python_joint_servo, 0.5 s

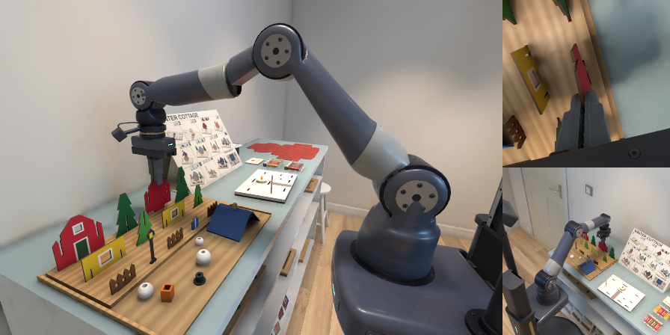R joints 1 53 48 0 80 96, 658 -15 114, 0 0 -100, 99 -13 0, 2. Torso joints 490. Base. Camera 244 523 356, 25 -92 -30, -96 -27 3
arm.servo_j([0.026, 0.925, 0.829, 0.001, 1.388, 1.674])
arm.gripper.move(0.002)
torso.move(0.490)
base.move(0.000, 0.000, 0.000)

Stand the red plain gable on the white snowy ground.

arm.servo_j([0.027, 0.913, 0.813, 0.001, 1.417, 1.672])
arm.gripper.move(0.000)
